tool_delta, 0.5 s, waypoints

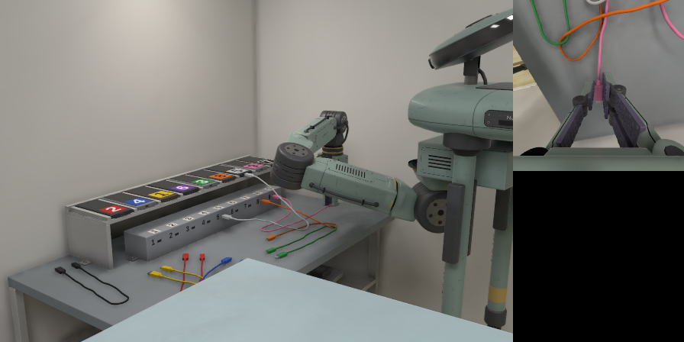R 228 506 1692, 0 100 0, -60 0 80, 12. Base. Camera 570, 0 23 97, 100 2 0

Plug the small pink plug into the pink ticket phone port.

R522557461500501431488
